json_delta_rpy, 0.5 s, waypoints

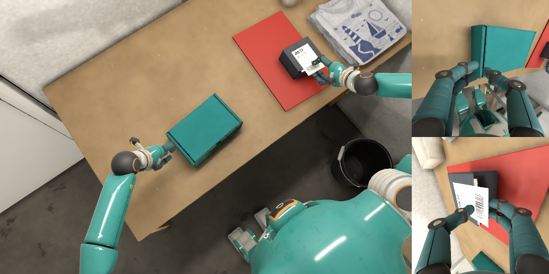R 484 -468 91, 71 -5 -70, -70 6 -71, 20, tips 0 -19 144, 12 18 146, -12 18 146. L 518 167 152, 5 -47 -88, 9 -88 47, 7, tips 0 12 146, 12 -11 147, -12 -11 146. Base. Camera 290 181 1112, 20 -15 -97, -58 -81 0

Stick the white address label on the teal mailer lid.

{"right": {"position": {"x": -0.3, "y": 0.0, "z": 0.8}, "rotation": {"roll": 0.0, "pitch": -0.1, "yaw": 0.0}, "grip": 0.12, "thumb": {"thumb_x": 0.0, "thumb_y": 2.7, "thumb_z": 1.5}, "index": {"index_x": 0.0, "index_y": -2.8, "index_z": 0.8}, "middle": {"middle_x": 0.0, "middle_y": -2.8, "middle_z": 0.9}}, "left": {"position": {"x": -0.2, "y": 0.0, "z": -0.3}, "thumb": {"thumb_x": 0.0, "thumb_y": 0.0, "thumb_z": 0.3}, "index": {"index_x": 0.0, "index_y": 0.1, "index_z": 0.0}, "middle": {"middle_x": 0.0, "middle_y": 0.8, "middle_z": -0.1}}, "base": {"forward": 0.1, "left": -0.1, "turn_left": 0.0}}
